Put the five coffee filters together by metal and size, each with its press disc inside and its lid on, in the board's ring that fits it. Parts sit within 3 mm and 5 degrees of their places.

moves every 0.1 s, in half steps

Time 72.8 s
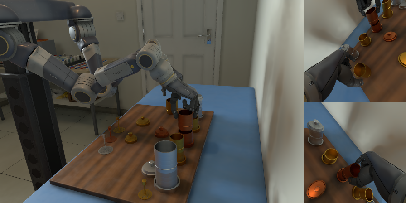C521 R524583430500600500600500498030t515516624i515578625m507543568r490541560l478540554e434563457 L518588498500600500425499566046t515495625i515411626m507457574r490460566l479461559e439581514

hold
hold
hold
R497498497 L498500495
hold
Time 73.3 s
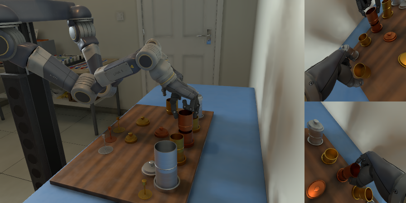C521 R524583430500600500600500498030t515516624i515578625m507543568r490541560l478540554e434563457 L518588497500600500425499566046t515495625i515411626m507457574r490460566l479461559e439581514

R496498499
hold
hold
R497502501
R497506501
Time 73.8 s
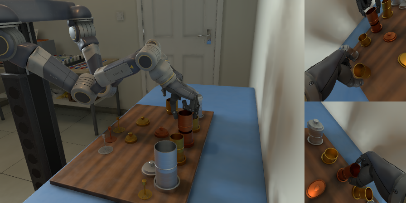C521 R524583430500600500600500498030t515516624i515578625m507543568r490541560l478540554e434564457 L518588497500600501425499566046t515495625i515411626m507457574r490460566l479461559e438581514

R497508501
R497510501
R497512501
R496512499
R496508499
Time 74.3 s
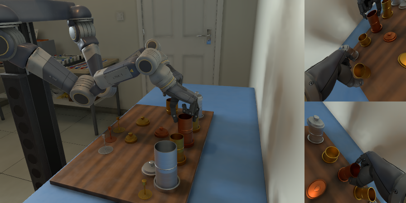C521 R524587430500600500600500498030t515516624i515578625m507543568r490541560l478540554e433565457 L518588497500600501425499566046t515495625i515411626m507457574r490460566l479461559e438581514

hold
hold
Rt500504500i500497500 L497522501t500497500i499502500
R498496499t500501500i500499500 L497542501t500489500i499510500
Rt500499500i500501500 L497538501t500489500i500510500
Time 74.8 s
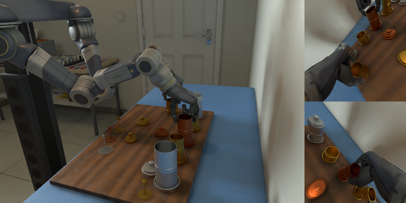C521 R524586430500600500600500498030t515516625i515578625m507543568r490541560l478540554e433565457 L518593497499600501425499566041t515491625i515415626m507457574r490460566l479461559e436583516

Rt500498500i500502500 L498520499t500490500i500510500
R497496501t500497500i500503500 L498508499t500499500i500501500
R497490501t500495500i500504500 Lt501498500i501502500m500500497r500499498l500499498
R496468501t500495500i500504500m500500503r500500502l500500502 Lt501496499i501504499r500500497l500500497
R488446498i500503500m500500504r500498503l501499503 L498496499m500500497r500500497
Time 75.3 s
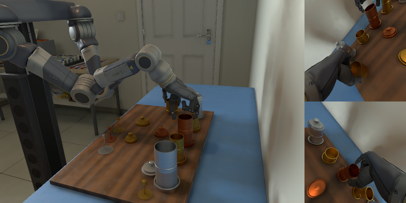C521 R524583430500600500600500498038t515511625i515583625m507543569r490541561l478540555e434564457 L518596497500600500425499566033t515487625i515420626m507456572r490460564l479461558e435584517

R463432496500504500500m500500504r500498503l501499504 L501480490t500495499i500505499m500500497r500500497l500500498
R434436495m500500503r500499503 L506462477m500500497r500499498
R410466492499506502500 L516452453t500495500l500499499e528470461
R396498490499508502500l500500501 L523452432r500499499e531462453
R391518490502508501500r500501501 L527456420e530460455
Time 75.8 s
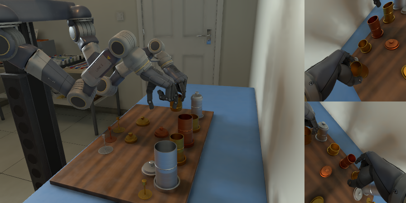C521 R502573428501600500600499492040t515509624i515585625m507543574r490540565l479539559e429569459 L523586485499600501425499566033t515486624i515421625m507456568r490459561l478460555e441578510

R389522490502506501500 L528462419
R389522490499506502500e437546506 L528464419499500497500
R389522490499508502500e434544503 L528468417
R389524492501508503500e427544496 L530474417
R389528490501508503500e419544489 L529482421
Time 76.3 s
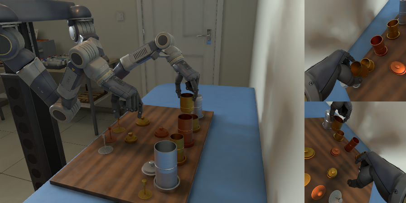C521 R473579426501600500599499485040t515509624i515585625m507543574r490541566l478539559e410583460 L531578462500600500425500566033t515486624i515420625m507456568r490459561l478460555e448566500

R393532491499508502500 L521500439
R399538491499506502500 L510516465
R426540494501504503500 L503514486
R454536497
R479522499500502500500
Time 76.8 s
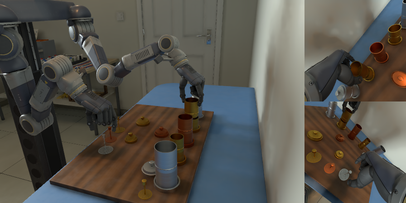C521 R454588424500600500598500481040t515509624i515585625m507543574r490541566l478539559e383592453 L534580455500600500425500566032t515486624i515420625m507456568r490459561l478460555e450562497

hold
hold
R499500502
hold
hold
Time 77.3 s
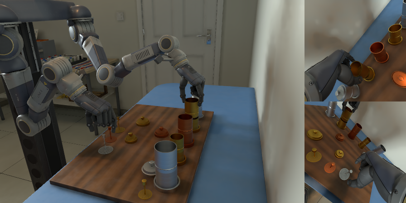C521 R453589424500600500598500481040t515509624i515585625m507543574r490541566l478539559e380592452 L534580455500600500425500566032t515486624i515420625m507456568r490459561l478460555e450562497

hold
hold
L499500504
R499500502
L499498504
hold
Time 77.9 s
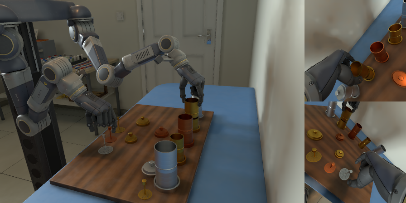C521 R453589424500600500598500481040t515509624i515585625m507543574r490541566l478539559e380592452 L534581455500600500425500566032t515486624i515420625m507456568r490459561l478460555e450562497

hold
hold
Rt500508500i500492500 L502502501
Rt500511500i500488500 L504506501
Rt500511500i500488500 L502508501
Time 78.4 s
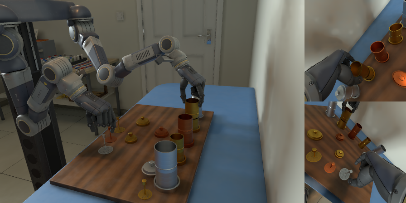C521 R453589424500600500598500481030t515515625i515577626m507543574r490541566l478539559e380592452 L534581456500600500425500566032t515486624i515420625m507456568r490459561l478460555e450562498

Rt500509500i500489500 L499512502
Rt500508500i500494500 L497512501
Rt500500499i500496499 L497514503
Rt501503499i501494499m500500498r500500498l501500498 L497510503
Rt500501500i500499500m499500501r500499500l501500500
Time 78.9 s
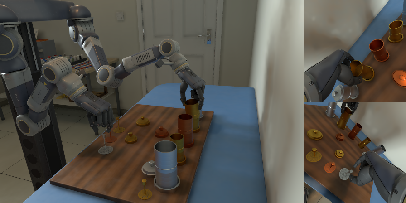C521 R453589424500600500598500481016t515524624i515566625m507543573r490541565l479539559e380592452 L534584456500600500425500566033t515486624i515421625m507456568r490459561l478460555e450564498

Rt500505500i500497500m499500499r500500499l500500499
Rm500500498r500501498l500500498 L499500502
R497502503t500505500i500497500m500500501r500500501l500500501 Lt499496500i501503500
R497514501t500509500i500497500 Lt500499500i500501500
R499526502t500503500i500496500 Lt500501500i500499500
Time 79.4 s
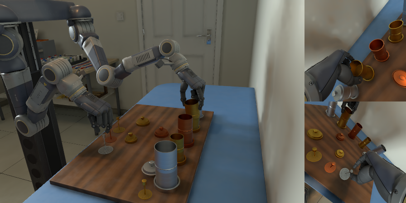C521 R453590424500600500598500481008t515530624i515563625m506543573r490540565l479539559e378592451 L534584456500600500425500566033t515486624i515420625m507456568r490459561l478460555e450564498

R499524502t499503500i500496500 L497498501t500502500i499498500
R499516502t499503500i500496500 L497496501t500503500i500497500
Rt500503499i500498499m500500499r500500499l500500499 L499494502t500504500i500496500
Rt501504499i501497499m500500497r500500497l500500498 L499490502t500505500i500495500m500500503r500500502l500500502
Rt501505499i501496499l501500497 L496470501m500500504r500501503
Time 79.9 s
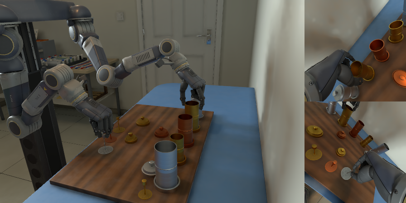C521 R453594424500600500598500481001t515535624i516559625m506543573r490540565l478539559e373592449 L534584456500600500425500566040t515491624i515415625m507457569r490459561l478460556e450563498

R499496502t500504499m500500497r500500497 L490446499m500500504r500501503
R504476495m500500497l501501498 L466434495500504500500m500500503r500500502l500500502
R513452487r500501498l500501498 L437436491500508500500r500500502
R533438471499500502500m500500498 L413468487499510502500r500500502l501500501
R553436457r500501498 L401502485499512502500e444534496
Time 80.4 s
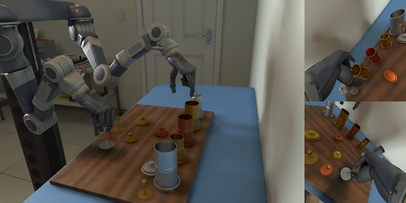C521 R457586420500600500598500481001t515535624i516558625m506543569r490541561l479540555e391590456 L522570454500600500428500569044t515494624i515413625m507457574r490460565l478460559e446563495

R562438447 L396518484500514500500l501501501e435542503
R567442440 L394522483502514501500
R567446438 L394524483502514501500
R567448438499500497500 L394524483499514502500
R569452439e575438464 L394524483499514502500
